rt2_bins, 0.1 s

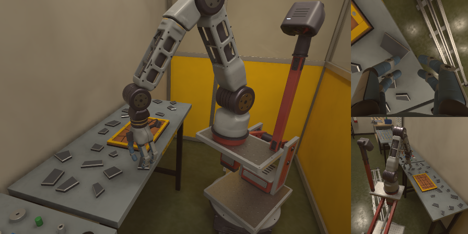R 729 -78 66, -4 1 -100, -6 100 1, 37, tips 18 -27 147, 18 26 146, -18 26 146, -18 -27 146. Base. Camera 1051 476 546, -59 -68 -43, -76 65 2

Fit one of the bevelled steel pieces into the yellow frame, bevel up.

0 135 107 128 128 128 128 180 128 128 128 128 128 128 128 128 128 128 128 128 128 128 128
